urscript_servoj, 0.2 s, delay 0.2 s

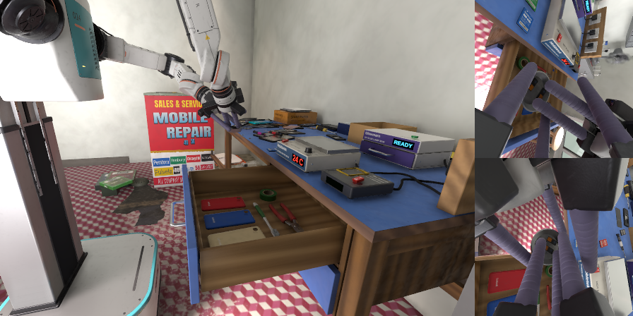R joints 139 -5 4 122 -80 43 107, 580 -52 261, 38 59 -71, 44 55 71, 26. L joints 83 40 75 122 5 47 151, 590 -60 264, 61 -60 -52, 37 -37 85, 78. Torso joints 687. Camera 386 -814 374, 25 92 -30, 97 -26 2
servoj([2.4318, -0.0901, 0.0716, 2.1212, -1.3917, 0.7535, 1.8644]) # right
rq_move(199) # right
servoj([1.4489, 0.7062, 1.3060, 2.1310, 0.0869, 0.8185, 2.6289]) # left
rq_move(83) # left
set_torso([0.687])

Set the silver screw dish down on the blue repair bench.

servoj([2.4681, -0.0708, 0.0610, 2.1508, -1.4245, 0.7527, 1.8786]) # right
rq_move(192) # right
servoj([1.4490, 0.7059, 1.3061, 2.1319, 0.0860, 0.8197, 2.6288]) # left
rq_move(88) # left
